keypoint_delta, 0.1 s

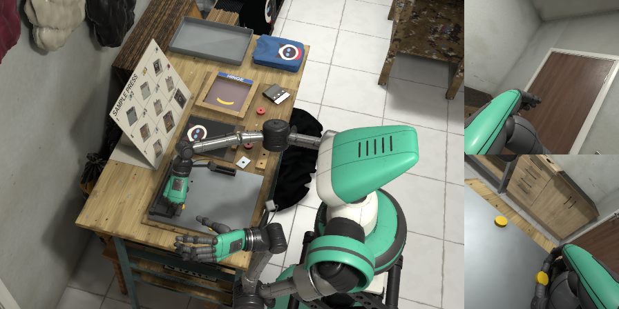R -124 1611 1037, -3 100 0, -23 -1 -97, 10, tips 17 29 106, 19 64 108, 7 45 63, -10 42 56, -22 41 51. L -63 1182 697, -92 9 38, 38 44 81, 96, tips 15 12 123, 21 -106 124, 4 -106 125, -13 -107 122, -28 -104 102. Base. Camera 1640, 3 78 62, 100 -4 0

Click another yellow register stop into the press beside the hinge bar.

R499507499499500491504500510t501504498i501492496m500500500r500500500l501499501 L499501500 B500500500
